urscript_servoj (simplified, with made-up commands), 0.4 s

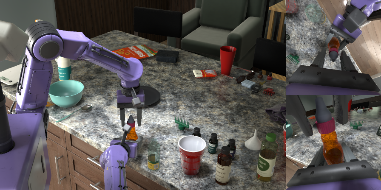R joints 65 -16 88 76 4 31 49, 397 385 51, 33 90 -28, 94 -34 1, 53. L joints 169 -9 -27 121 33 -64 73, 393 373 139, 0 0 -100, -100 -1 0, 48. Torso joints 736. Camera 360 -845 918, 6 87 -48, 100 -7 -1
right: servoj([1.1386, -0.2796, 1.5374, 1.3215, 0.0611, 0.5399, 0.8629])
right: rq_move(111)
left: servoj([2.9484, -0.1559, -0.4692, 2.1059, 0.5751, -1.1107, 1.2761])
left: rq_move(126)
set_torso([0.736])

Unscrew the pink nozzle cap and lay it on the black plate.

right: servoj([1.1395, -0.2805, 1.5369, 1.3208, 0.0634, 0.5400, 0.8626])
right: rq_move(138)
left: servoj([2.9832, -0.0914, -0.4331, 2.1088, 0.4794, -1.0900, 0.3533])
